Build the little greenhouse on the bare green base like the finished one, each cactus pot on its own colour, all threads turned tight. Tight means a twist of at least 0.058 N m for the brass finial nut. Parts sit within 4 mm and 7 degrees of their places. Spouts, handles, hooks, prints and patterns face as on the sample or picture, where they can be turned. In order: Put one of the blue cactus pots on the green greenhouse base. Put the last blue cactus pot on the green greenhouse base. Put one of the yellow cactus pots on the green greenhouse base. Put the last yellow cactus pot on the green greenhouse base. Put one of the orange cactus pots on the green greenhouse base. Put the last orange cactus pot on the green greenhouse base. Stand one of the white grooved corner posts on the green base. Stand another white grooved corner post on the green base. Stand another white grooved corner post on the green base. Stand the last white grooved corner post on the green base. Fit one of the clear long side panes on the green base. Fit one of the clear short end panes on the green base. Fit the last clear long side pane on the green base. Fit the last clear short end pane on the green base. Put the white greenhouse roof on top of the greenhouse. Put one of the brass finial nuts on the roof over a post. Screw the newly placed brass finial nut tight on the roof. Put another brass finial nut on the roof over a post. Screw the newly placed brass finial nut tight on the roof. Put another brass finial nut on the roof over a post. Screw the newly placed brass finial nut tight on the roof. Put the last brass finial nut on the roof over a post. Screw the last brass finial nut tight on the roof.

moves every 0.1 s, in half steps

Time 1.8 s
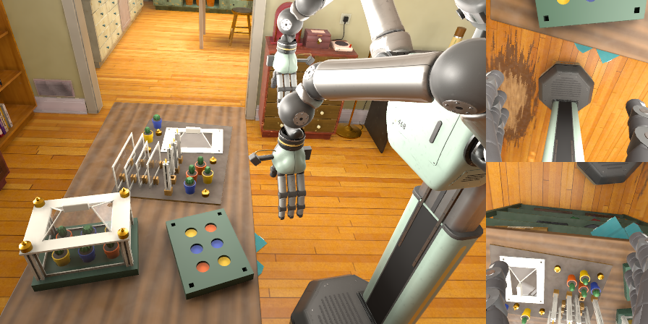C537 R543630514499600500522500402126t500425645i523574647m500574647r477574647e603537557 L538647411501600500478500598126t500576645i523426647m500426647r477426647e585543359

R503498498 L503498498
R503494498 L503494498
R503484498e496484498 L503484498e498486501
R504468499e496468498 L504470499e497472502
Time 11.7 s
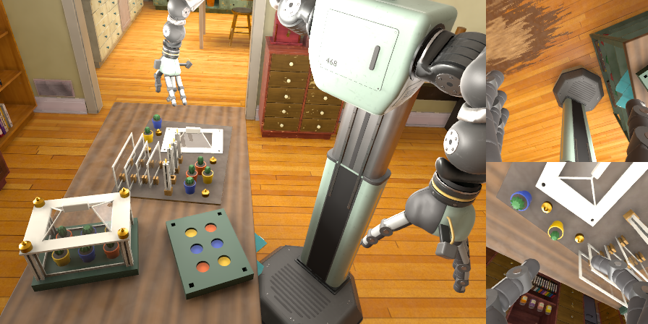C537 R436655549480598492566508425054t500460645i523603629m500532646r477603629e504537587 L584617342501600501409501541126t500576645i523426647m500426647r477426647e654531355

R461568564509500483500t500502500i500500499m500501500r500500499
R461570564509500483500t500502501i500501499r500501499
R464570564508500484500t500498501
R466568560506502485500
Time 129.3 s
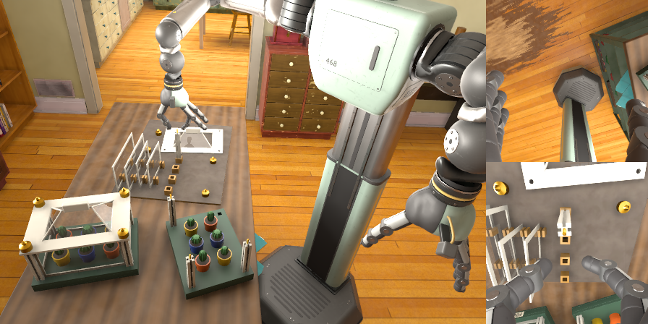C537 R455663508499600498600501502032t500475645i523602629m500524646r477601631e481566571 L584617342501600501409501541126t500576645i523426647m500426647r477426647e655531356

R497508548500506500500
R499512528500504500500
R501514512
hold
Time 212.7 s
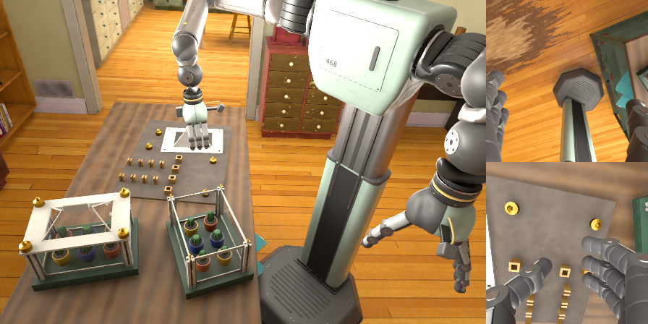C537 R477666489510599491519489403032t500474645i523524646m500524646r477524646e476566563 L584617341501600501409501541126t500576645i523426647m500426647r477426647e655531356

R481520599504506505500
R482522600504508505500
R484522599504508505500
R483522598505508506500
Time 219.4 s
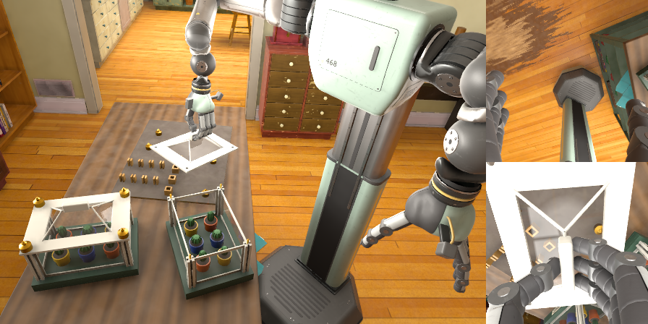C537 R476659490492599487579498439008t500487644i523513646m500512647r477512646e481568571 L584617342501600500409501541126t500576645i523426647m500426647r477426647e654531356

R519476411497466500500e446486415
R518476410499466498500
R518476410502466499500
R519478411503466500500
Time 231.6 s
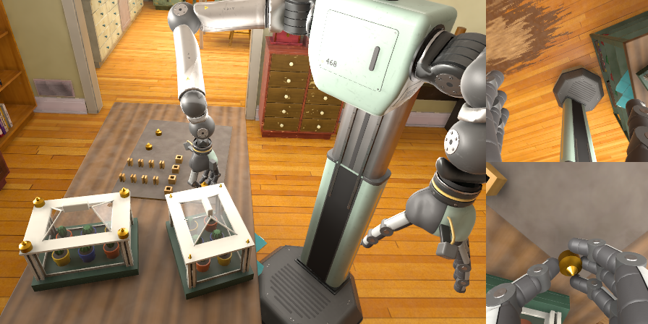C537 R482693466501600500567500574019t500484643i523511644m500521647r477509644e465577523 L584617341501600501409501541126t500576645i523426647m500426647r477426647e655530356

R470424449500462500500
R468428444500462500500
R467432442500464500500
R463434440500464500500
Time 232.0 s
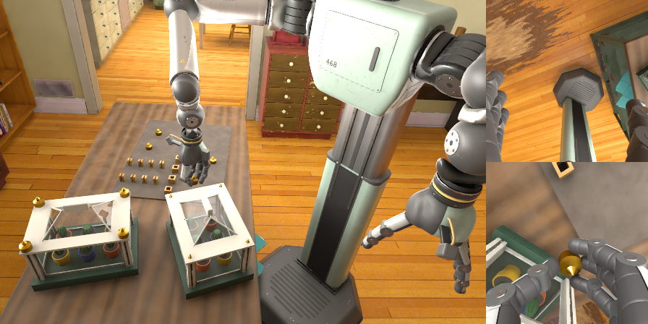C537 R475677453500600500543500590019t500484643i523511644m500521647r477509644e464566516 L584617341501600501409501541126t500576645i523426647m500426647r477426647e655531356

R463436440500462500500
R462438438500462500500
R462440438500464500500
R464448442501466502500e513464442
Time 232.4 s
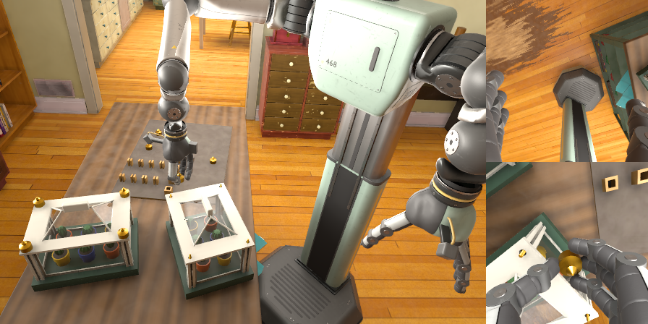C537 R468665442501600500520500598019t500484643i523511644m500521647r477509644e465559506 L584617341501600501409501541126t500576645i523426647m500426647r477426647e655531356

R468456446501470502500e514470443
R475474459500478500500e513482454
R481490469498484501500t500508497i500499500m500484494
R489504486498490501500
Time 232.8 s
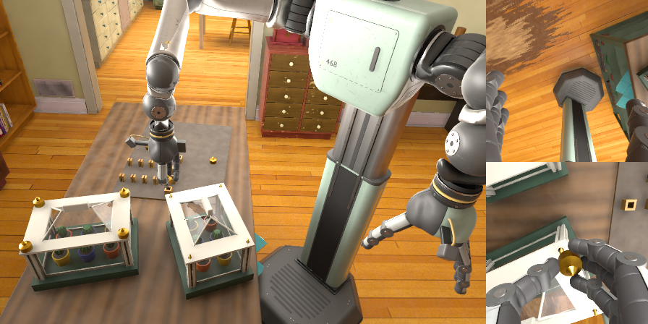C537 R461658430500600501498499600019t500484643i523510644m500521647r477509644e468554496 L584617341501600501409501541126t500576645i523426647m500426647r477426647e655531356

R496510498500490500500
R501510504500454500500
R502504503498414501500
R502498503498396501500
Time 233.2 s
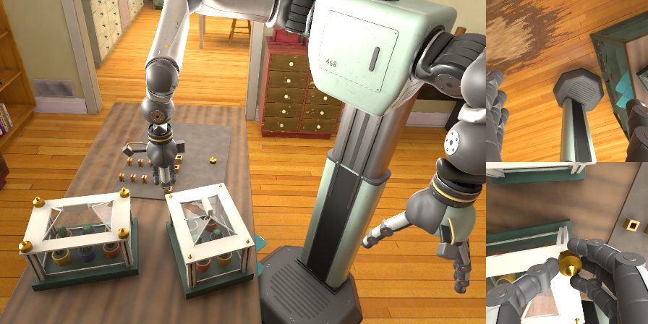C537 R460660429499600500464500593019t500484644i523510644m500521647r477509644e469553495 L584617341501600501409501541126t500576645i523426647m500426647r477426647e655531356

R502498503500392500500e504490492
R502498503500392500500t500507498m500484495
R500498503500398500500
R500498503500436500500
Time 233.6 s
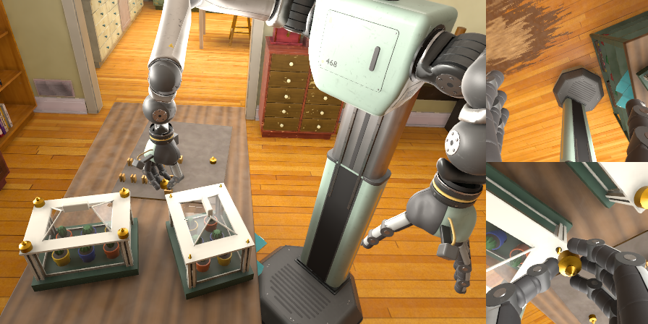C537 R460660429498600499408499540020t500483644i523510644m500520647r477509644e469550494 L584617341501600501409501541126t500576645i523426647m500426647r477426647e655531356

Rm500485495
Ri500501501r500500501
R501498504498500501500t500507498m500486496r500501501
Rm500487496
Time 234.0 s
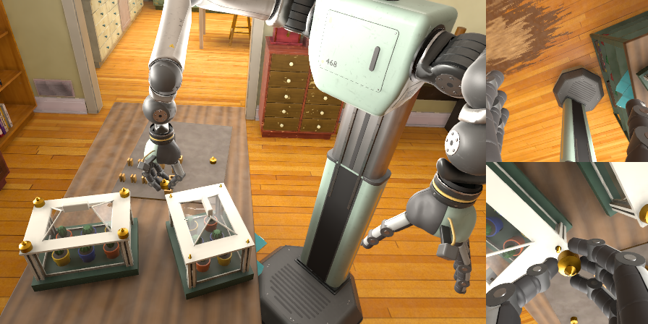C537 R461660429498600499405499531020t500483644i523510645m500520647r477510645e470549494 L584617341501600501409501541126t500576645i523426647m500426647r477426647e655531356

R500498503500500500500t500506498i500501500m500488496
Rt500505498i500501500m500489496r500502500
Rt500504499i500502501m500490497r500502501
R502498503500498500500
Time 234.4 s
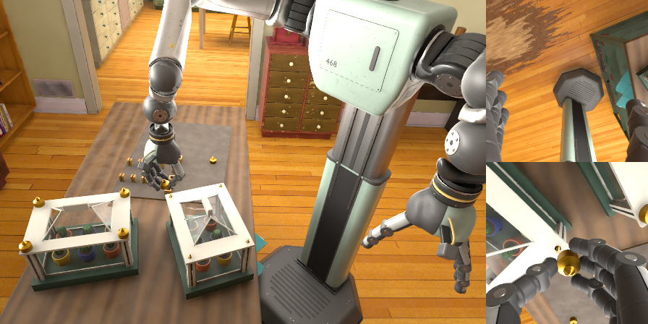C537 R460660429498600499405499530020t500482645i523511645m500520647r477511645e470549494 L584617341501600501409501541126t500576645i523426647m500426647r477426647e655531356

R507504502500488500500i500501500m500489496
R513510500500476500500m500489497
R517514499500468500500m500491498
R516518500500470500500i500501500
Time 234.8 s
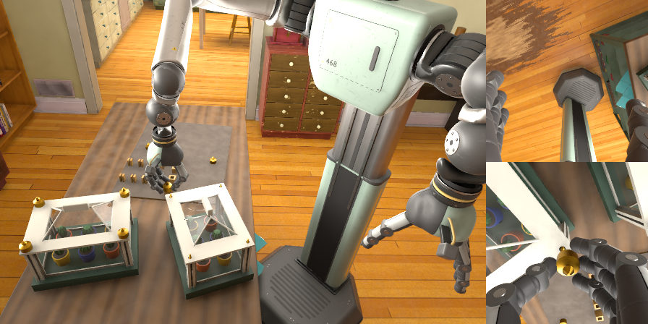C537 R463662429498600499401498515020t500481645i523512645m500519647r477512646e470549492 L584617341501600501409501541126t500576645i523426647m500426647r477426647e655531356

R511520501500480500500m500491497
R506520501t500504498m500492497r500501500
R501516502498498501500
R501512504m500491497
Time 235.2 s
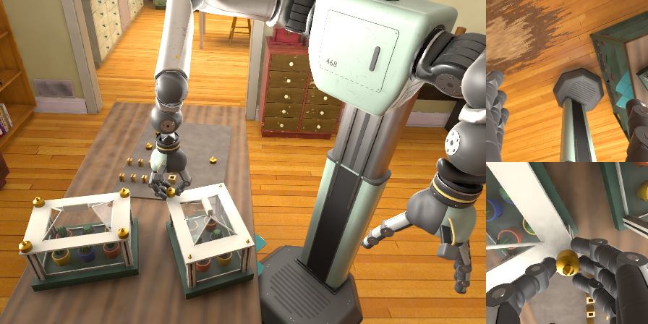C537 R464667428498600499400498506020t500481645i523513645m500519647r477512646e470551491 L584617341501600501409501541126t500576645i523426647m500426647r477426647e655531356

R501508504t500507498i500499500m500491497r500499500
R501508504t500511497i500497500m500489497r500497499
Rt500513496i500496499m500488497r500496499
Rt500512496i500497499m500488496
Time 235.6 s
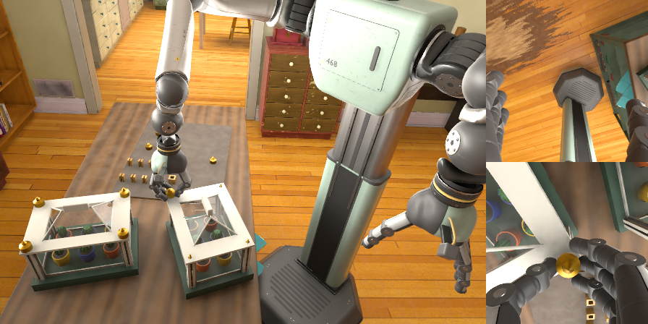C537 R464667428498600499400498506019t500482645i523512645m500519647r477511645e470552490 L585617341501600501409501541126t500576645i523426647m500426647r477426647e655530356

R499504506t500509497i500499499m500489496r500499499
Rt500505498i500502500m500489496r500501500
Rt500502499i500503501m500490497r500503501
Ri500504501m500491497r500503501
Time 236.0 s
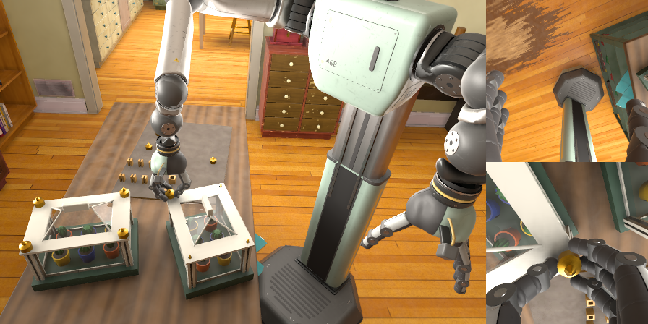C537 R464668428498600499400498506020t500483645i523511645m500520647r477510645e470552490 L584617341501600501409501541126t500576645i523426647m500426647r477426647e655531356

Rt500502500
R502496506t500504499i500501500m500489497
Rt500507498i500499500m500489497r500499500
Rt500508497i500498500
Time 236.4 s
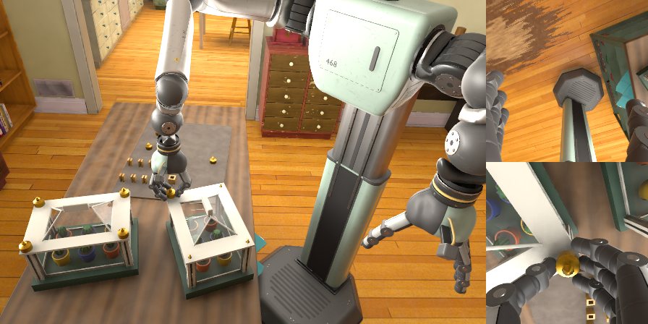C537 R464668429498600499400498506020t500481645i523513645m500519647r477512645e470552491 L584617341501600501409501541126t500576645i523426647m500426647r477426647e655531356

hold
Rt500507498m500491497
R501498504500524500500t500505499i500501500r500501500
R501498504500566500500t500504499m500492497
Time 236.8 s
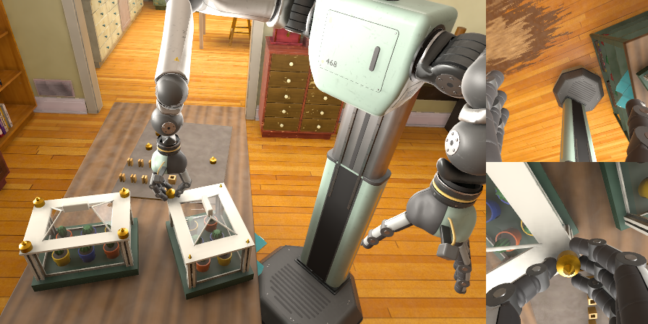C537 R464668429498600499401498513020t500482645i523512645m500519647r477511645e470553491 L584617341501600501409501541126t500576645i523426647m500426647r477426647e655531356

R502500506499596498500t500503499m500492498
R501500504499606498500i500501501m500493498r500502501
R500498503500608500500i500501501
R501498502500610500500m500492498
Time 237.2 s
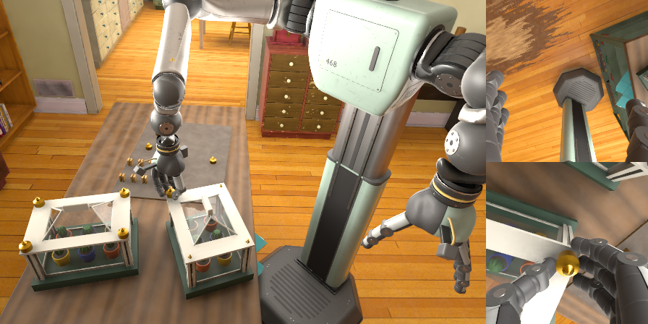C537 R464668429499600500437499578020t500481645i523514646m500519647r477513646e468558493 L584617341501600501409501541126t500576645i523426647m500426647r477426647e655531356

R501498502500608500500m500493498
R500498503500606500500
R498498501500608500500t500503499m500494498
R498500501500608500500i500501500
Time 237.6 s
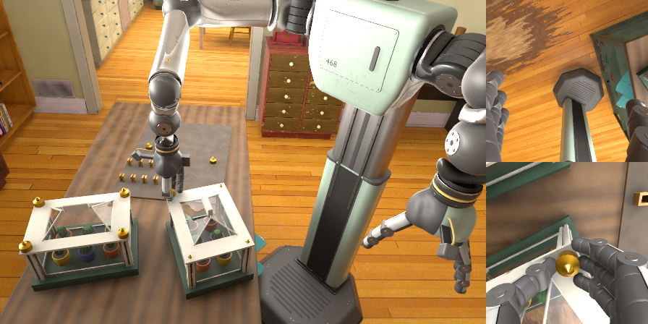C537 R464668429500600501514499599020t500481645i523514646m500519647r477513646e467564495 L584617341501600501409501541126t500576645i523426647m500426647r477426647e655531356

R500500503500608500500
R500498503500608500500e501518504
R500498503500608500500t500504499m500493498e502502499
R500498503500606500500t500505499i500499500
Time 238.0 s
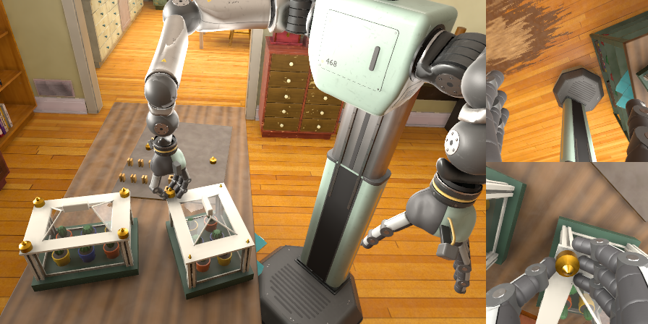C537 R463668429501600500581499559020t500481645i523515646m500518647r477513646e467568497 L584617341501600501409501541126t500576645i523426647m500426647r477426647e655530356

R500498503500608500500e501502502
R499500506500610500500e501502504
R501496504500610500500
R501498504500608500500t500503499i500501500m500494498e501504504
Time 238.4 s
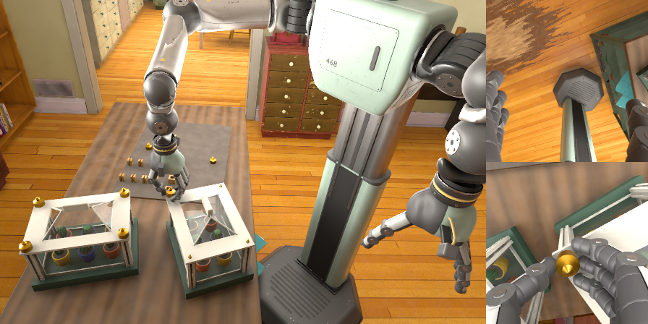C537 R463668429502600499600498491020t500481646i523514646m500519647r477513646e467569498 L584617341501600501409501541126t500576645i523426647m500426647r477426647e655530356

R501500504500608500500e500502500
R501498504500606500500t500502499m500495499r500501500e500500500
R502496503500608500500e501498502
R502496503500608500500i500501500
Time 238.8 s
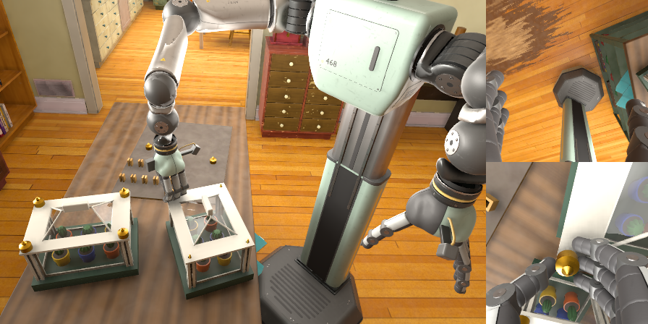C537 R463668429501600498562498422021t500480646i523515646m500519647r477514646e466569499 L584617341501600501409501541126t500576645i523426647m500426647r477426647e655531356

R502496503500608500500t500504499e501518504
R502498503498608501500t500505498i500499500m500494498e501516504
R502498503500610500500r500499500e502500496
R502498503500608500500
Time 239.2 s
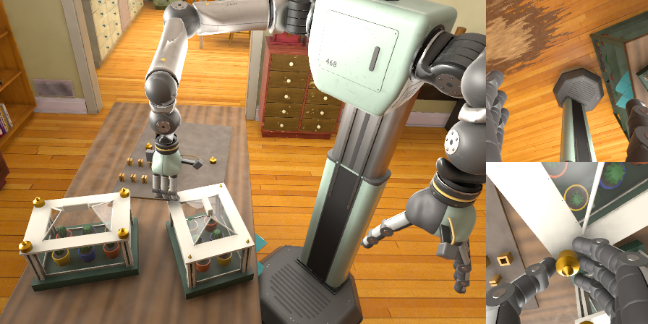C537 R463668429500600497476497403021t500481645i523514646m500519648r477514646e466571500 L584617341501600501409501541126t500576645i523426647m500426647r477426647e655530356

R502498503500608500500t500502499i500500499m500497499e502498496
R502498503500608500500t500499500i500501500m500499500r500501500e502494493
R502496503500584500500i500502500m500501500
R502498503500540500500t500499500r500502500
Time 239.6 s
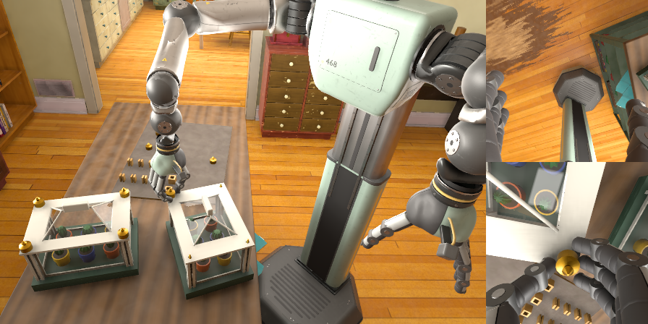C537 R463668429498600498417498445023t500480645i523515646m500520648r477514646e466571500 L584617341501600501409501541126t500576645i523426647m500426647r477426647e655531356

Rt500499500i500502500r500502500
Rt500498500i500502500m500501500r500502500
R501498502500500500500t500495500i500506500m500505499r500506500
Rt500492500i500509500m500507499r500510500
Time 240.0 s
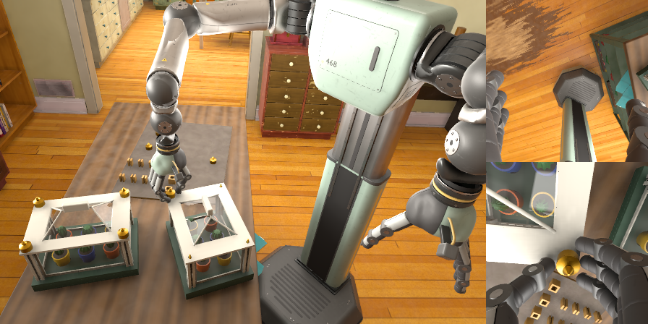C537 R463668429498600498414498449029t500477645i523519646m500523647r477518646e466572500 L584617341501600501409501541126t500576645i523426647m500426647r477426647e655531356

Rt500494499m500505499
hold
R501498504500492500500t500499500m500500499
R501496504500456500500m500499500
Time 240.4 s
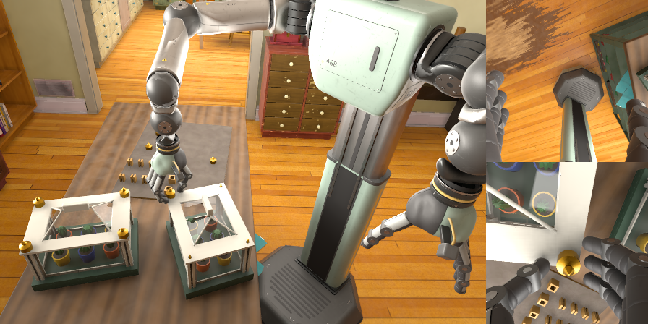C537 R463668429498600498418498443037t500472645i523525646m500526646r477525646e466572500 L584617341501600501409501541126t500576645i523426647m500426647r477426647e655531356

R500496503500416500500
R500494503500398500500e502480496
R500494503500396500500
R500494503499396498500e501474492
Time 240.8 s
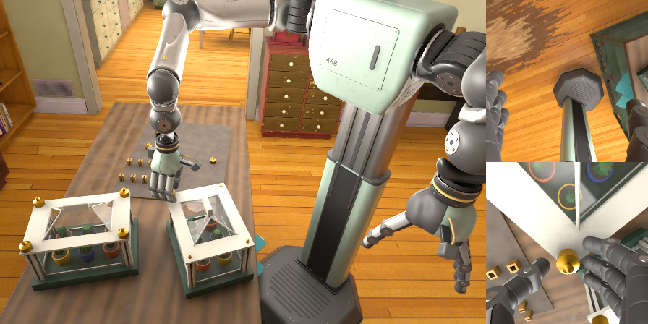C537 R463667429500600497478497402036t500472645i523525646m500526647r477525646e466568499 L584617341501600501409501541126t500576645i523426647m500426647r477426647e655530356

R500494503500396500500
R500494503498394501500
R500496503500394500500e503478488
R498498504500394500500
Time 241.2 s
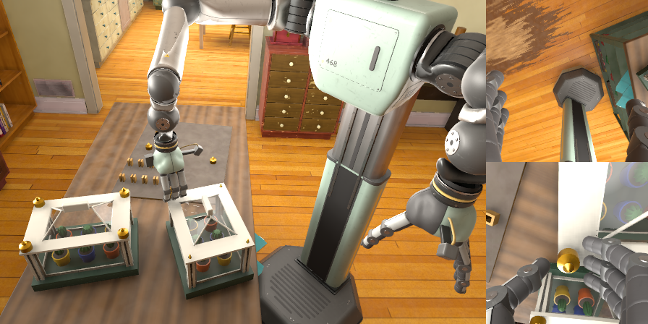C537 R463667429501600498555497416036t500472645i523525646m500526647r477525646e467563498 L584617341501600501409501541126t500576645i523426647m500426647r477426647e655530356

R498498501500394500500
R501500502500394500500e506476482
R500498500500394500500
R501498502500394500500
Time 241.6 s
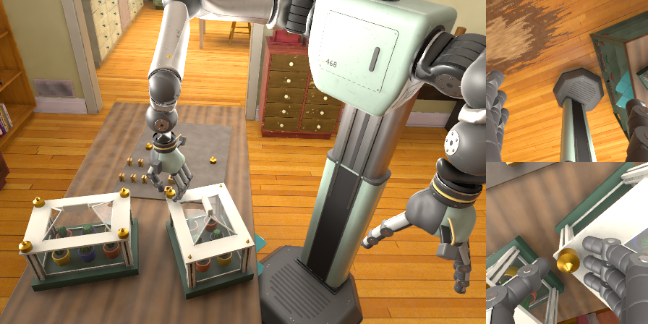C537 R463667429502600499598498480036t500472645i523525646m500526647r477525646e468557495 L584617341501600501409501541126t500576645i523426647m500426647r477426647e655531356

R501498502500396500500e504492486
R501498502500394500500
R501500502498394501500e503504490
R501498502498394501500e500508497
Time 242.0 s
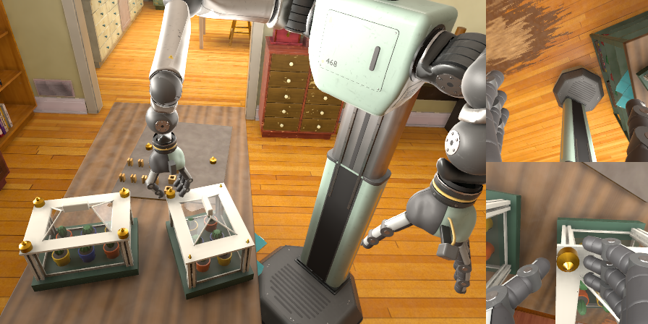C537 R463667429501600500583499556036t500472645i523525646m500526647r477525646e469556493 L584617341501600501409501541126t500576645i523426647m500426647r477426647e655530356

R502500503500392500500
R503498500500394500500e504500486
R504498502500394500500e503502490
R502500503500396500500e500504497
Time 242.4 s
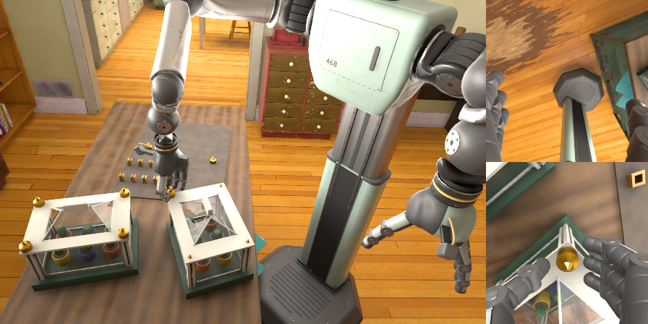C537 R464667429500600501518499598036t500472645i523525646m500526647r477525646e469555492 L584617341501600501409501541126t500576645i523426647m500426647r477426647e655530356

R501500504500394500500
R501500504500394500500e504494492
R502500503500394500500e500502497
R502502503500394500500e498506501
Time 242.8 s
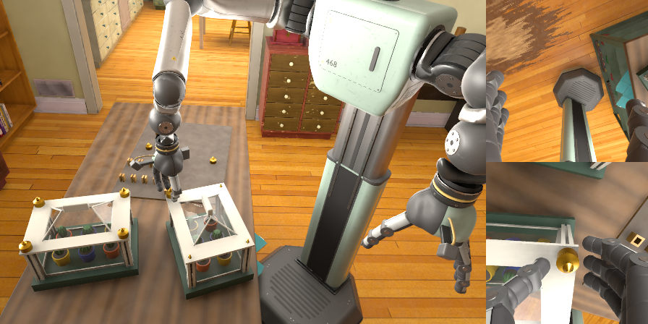C537 R464667429499600501451499587036t500472645i523525646m500526647r477525646e469555492 L584617341501600501409501541126t500576645i523426647m500426647r477426647e655531356

R502502503500394500500t500503500i500499501m500498500r500499501e500504497
R501502504500394500500t500506500i500496501m500495500r500495501
R501502504498402501500i500492500m500495500r500492500
R502500503498442501500t500506500i500494500m500495500r500494500
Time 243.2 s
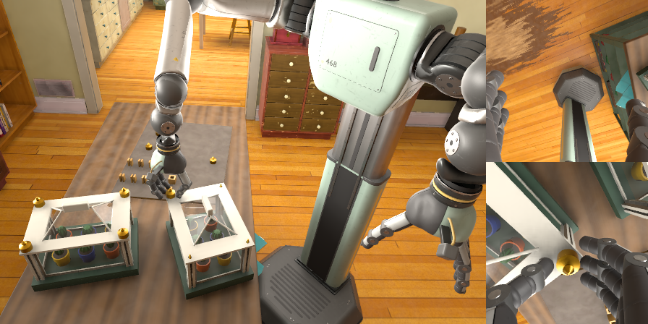C537 R464668429498600499403498523027t500477645i523520647m500522647r477520647e470553491 L584617341501600501409501541126t500576645i523426647m500426647r477426647e655531356

R502498503500492500500t500506500i500494500m500495500r500494500
R501498502500544497500t500501500i500499500m500499500r500499500
R500498500499582498500t500504498i500499499m500497499r500498499
R500500500500600500500t500509496i500497498m500494498r500496498
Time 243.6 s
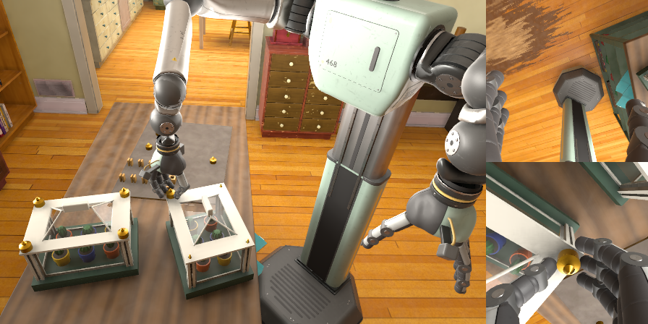C537 R464668428499600500418499558023t500480645i523517646m500521647r477517646e469555492 L584617341501600501409501541126t500576645i523426647m500426647r477426647e655531356

R500498500500608500500t500514494i500494498m500491497r500493497
R498498501500610500500t500512495
R498498501500610500500t500512496i500495499m500489497r500495499
R497496502500608500500m500487496
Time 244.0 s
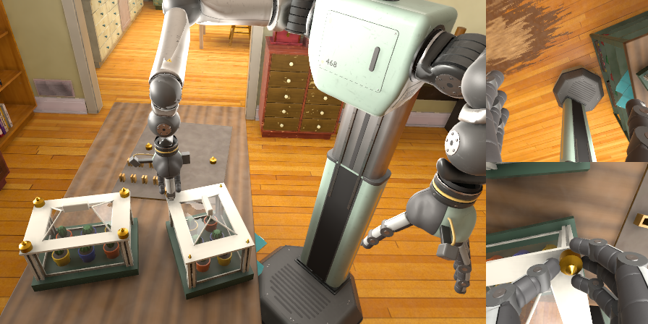C537 R464668428500600500476500597021t500484643i523512645m500522647r477511644e468561494 L584617341501600501409501541126t500576645i523426647m500426647r477426647e655531356

R498496504500610500500t500510497m500486496e498522504
R498498504500610500500i500498500m500485496r500498500
R499498506500610500500
R501498504500610500500t500509497
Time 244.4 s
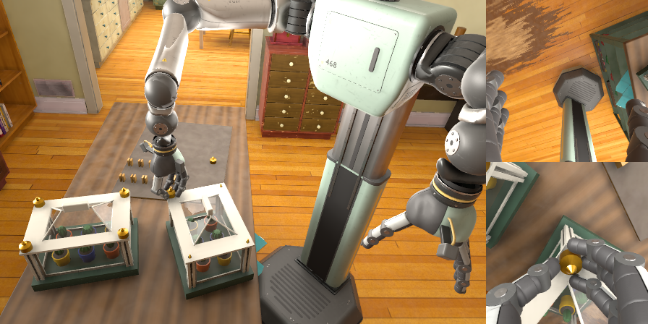C537 R463668428501600500564499577020t500484644i523509644m500522648r477508644e467567496 L584617341501600501409501541126t500576645i523426647m500426647r477426647e655531356

R499498506500610500500t500508497m500488496r500501500e499502498
R499498506500608500500t500506498i500502501m500489497r500502501
R501498504500608500500t500504499m500490497r500503501e498510501
R501498504500610500500t500503499i500503501m500491497r500503501e501504504
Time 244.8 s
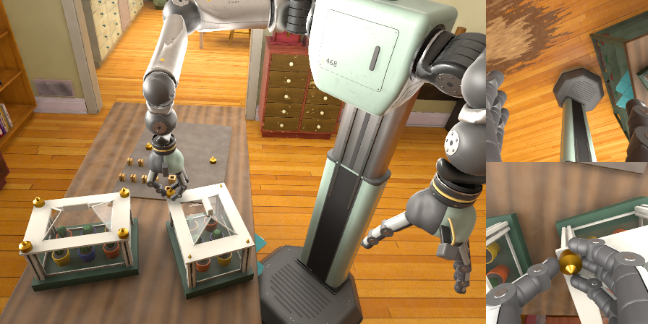C537 R462668429502600499600498506021t500483644i523511645m500522648r477510645e467568498 L584617341501600501409501541126t500576645i523426647m500426647r477426647e655530356

R501498504500608500500m500491498
R502498506500608500500t500502500i500502501m500492498r500502501e500502503
R502498506499610498500t500503499m500491497e498502504
R502498506499610498500i500501500e498504504
